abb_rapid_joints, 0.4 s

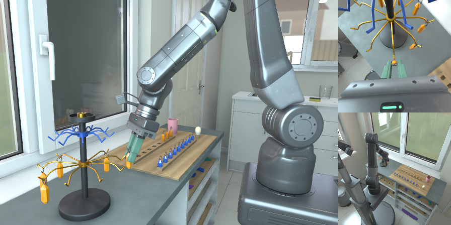R joints -23 30 106 23 27 -47, 477 154 122, 23 29 -93, 78 -62 0, 16. Torso joints 489. Base. Camera 153 710 381, 35 -92 -19, -93 -36 3
MoveAbsJ [-22.9,29.6,105.7,23.0,27.0,-47.5], vmax, fine, tool0;
g_MoveTo 15.6;
Set_torso [489.4];
Set_base [0.0,0.0,0.0];

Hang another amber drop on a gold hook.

MoveAbsJ [-22.5,29.7,105.6,23.7,26.8,-48.4], vmax, fine, tool0;
g_MoveTo 0.3;
Set_base [0.0,0.1,0.0];
